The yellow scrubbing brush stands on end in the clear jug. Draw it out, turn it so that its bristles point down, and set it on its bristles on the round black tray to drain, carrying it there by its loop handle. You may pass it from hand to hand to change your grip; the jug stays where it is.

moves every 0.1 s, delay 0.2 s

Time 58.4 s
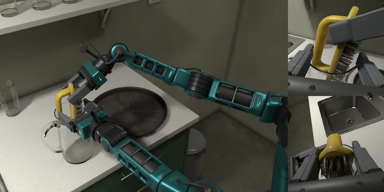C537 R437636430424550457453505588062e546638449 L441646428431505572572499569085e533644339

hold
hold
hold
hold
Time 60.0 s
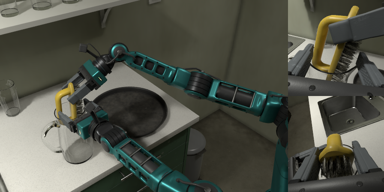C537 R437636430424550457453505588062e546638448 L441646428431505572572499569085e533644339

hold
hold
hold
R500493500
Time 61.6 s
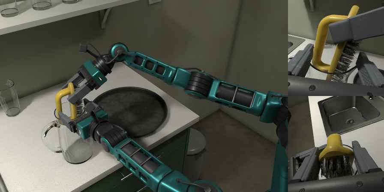C537 R437636430424550457453505588062e546637448 L441646428431505572572499569085e533644339

hold
hold
hold
hold
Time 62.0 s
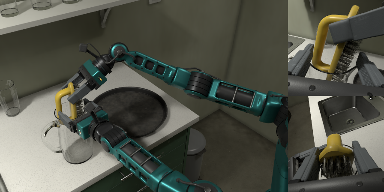C537 R437636430424550457453505588062e546637448 L441646428431505572572499569085e533644339

hold
hold
R500493500
hold
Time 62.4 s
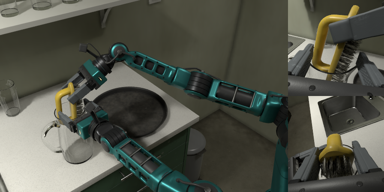C537 R437636430424550457453505588062e546637448 L441646428431505572572499569085e533644339

hold
hold
hold
hold
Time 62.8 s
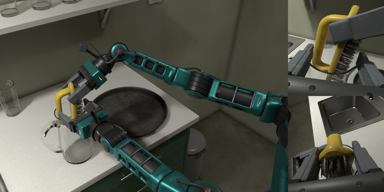C537 R437636430425550457453505588062e546637448 L441646428431505572572499569085e533644339

hold
hold
R500493500
hold
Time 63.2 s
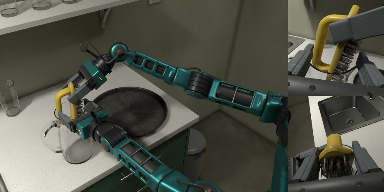C537 R437636430425550457453505588062e546637448 L441646428431505572572499569085e533644339

hold
hold
hold
hold
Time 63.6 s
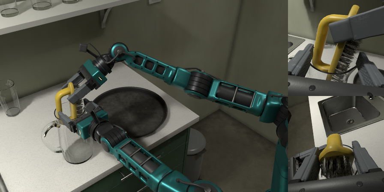C537 R437635430425550457453505588062e546637448 L441646428431505572572499569085e533644339

hold
R500492500
hold
hold
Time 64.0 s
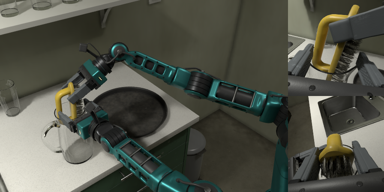C537 R437635430425550457453505588062e546637448 L441646428431505572572499569085e533644339

hold
hold
R500493500
hold
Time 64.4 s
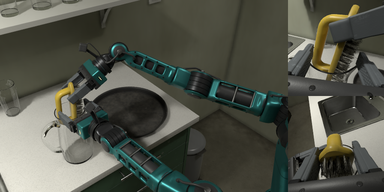C537 R437635430425550457453505588062e546637448 L441646428431505572572499569085e533644339

hold
hold
hold
hold
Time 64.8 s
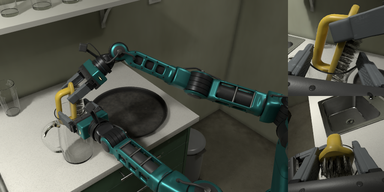C537 R437635430425550457453505588062e546637448 L441646428431505572572499569085e533644339

hold
hold
hold
hold
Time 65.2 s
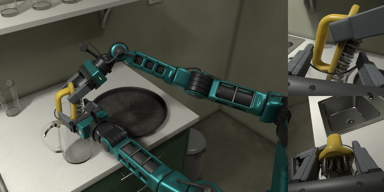C537 R437635430425550457453505588062e546637448 L441646428431505572572499569085e533644339

hold
hold
hold
R500493500
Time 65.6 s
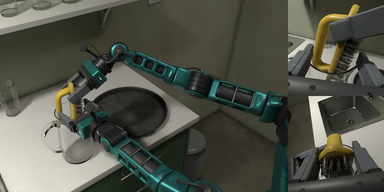C537 R437635430425550457453505588062e546637448 L441646428431505572572499569085e533644339

hold
hold
hold
hold
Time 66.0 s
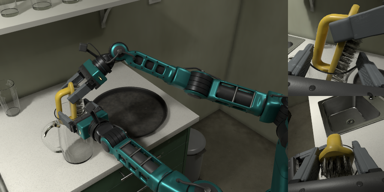C537 R437635430425550457453505588062e546637448 L441646428431505572572499569085e533644339

hold
hold
hold
hold
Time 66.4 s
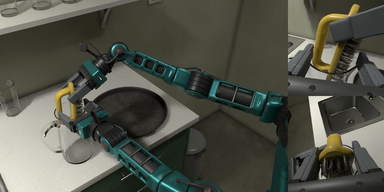C537 R437635430425550457453505588062e546637448 L441646428431505572572499569085e533644339

hold
hold
hold
R500493500
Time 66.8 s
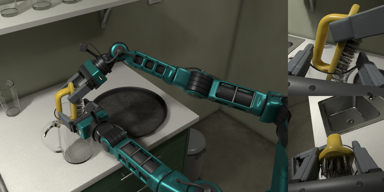C537 R437635430425550457453505588062e546637448 L441646428431505572572499569085e533644339

hold
hold
hold
hold
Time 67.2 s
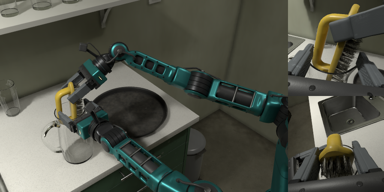C537 R437635430425550457453505588062e546637448 L441646428431505572572499569085e533644339

hold
hold
hold
hold
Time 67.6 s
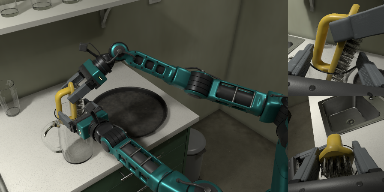C537 R437635430425550457453505588062e546637448 L441646428431505572572499569085e533644339

hold
hold
hold
hold
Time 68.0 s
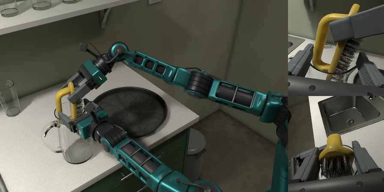C537 R437635430425550457453505588062e546637448 L441646428431505572572499569085e533644339

R501493500
hold
hold
R500493500
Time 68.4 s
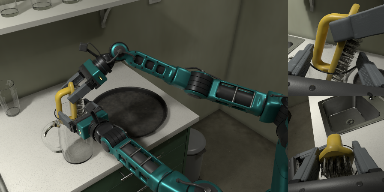C537 R438635430424550457453505588062e546637449 L441646429431505572572499569085e533644339

hold
hold
hold
hold
